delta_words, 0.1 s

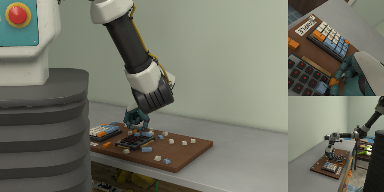R -31 440 1325, -1 100 0, -83 0 56, 4, tips 18 32 106, 19 59 107, 6 44 72, -9 41 64, -21 39 58. Base. Camera 485, 0 22 97, 100 1 0

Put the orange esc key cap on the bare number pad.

R down 3 tipaway 0 close 1t500500500i500499500m500500501r500500500l500500501 B500500500
